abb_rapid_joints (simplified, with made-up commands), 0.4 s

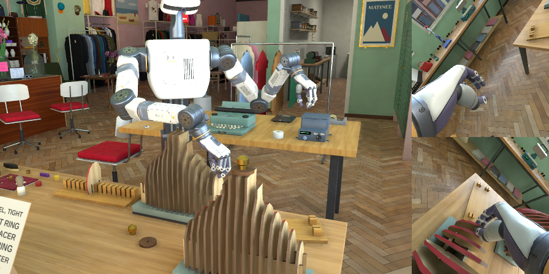R joints 62 8 -67 58 67 -60 -18, 639 43 187, -7 -7 -100, 50 86 -10, 2, tips 15 41 124, 22 59 125, 4 57 124, -10 40 66, -21 39 59. L joints -25 37 66 132 53 -100 11, 284 546 347, 0 0 -100, -88 -47 0, 23, tips 15 -28 124, 23 -66 126, 6 -66 125, -10 -40 66, -22 -39 60. Torso joints 813. Base. Camera 1807 -250 637, -94 20 -26, 21 98 -1
T_ROB_R: MoveAbsJ [62.0,7.9,-66.9,58.1,67.3,-60.0,-17.6], v10, fine, tool0;
T_ROB_R: g_MoveTo 2.0;
T_ROB_R: Set_thumb [15.4,41.0,123.8];
T_ROB_R: Set_index [21.7,58.9,125.2];
T_ROB_R: Set_middle [4.5,57.1,124.1];
T_ROB_R: Set_ring [-9.7,40.0,65.9];
T_ROB_R: Set_little [-21.1,38.8,59.2];
T_ROB_L: MoveAbsJ [-25.3,37.2,66.5,131.6,52.7,-100.2,10.8], v10, fine, tool0;
T_ROB_L: g_MoveTo 22.7;
T_ROB_L: Set_thumb [14.8,-28.0,124.5];
T_ROB_L: Set_index [23.4,-65.6,125.7];
T_ROB_L: Set_middle [6.1,-65.7,125.1];
T_ROB_L: Set_ring [-10.0,-40.2,65.9];
T_ROB_L: Set_little [-21.6,-39.3,60.0];
Set_torso [813.5];
Set_base [0.0,0.0,0.0];

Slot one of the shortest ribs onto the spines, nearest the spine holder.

T_ROB_R: MoveAbsJ [67.1,-1.9,-70.2,42.2,67.0,-68.7,-19.7], v200, fine, tool0;
T_ROB_R: g_MoveTo 0.0;
T_ROB_R: Set_thumb [15.0,47.9,121.9];
T_ROB_R: Set_index [21.4,55.9,124.3];
T_ROB_R: Set_middle [3.9,53.4,122.5];
T_ROB_R: Set_ring [-9.8,40.1,65.8];
T_ROB_R: Set_little [-20.9,38.8,59.1];
T_ROB_L: MoveAbsJ [-25.3,37.2,66.5,131.7,52.7,-100.2,10.8], v10, fine, tool0;
T_ROB_L: g_MoveTo 22.9;
T_ROB_L: Set_thumb [14.8,-27.0,124.6];
T_ROB_L: Set_index [22.7,-65.7,125.7];
T_ROB_L: Set_middle [6.1,-65.8,125.0];
T_ROB_L: Set_ring [-10.5,-39.8,66.7];
T_ROB_L: Set_little [-21.4,-39.3,60.1];
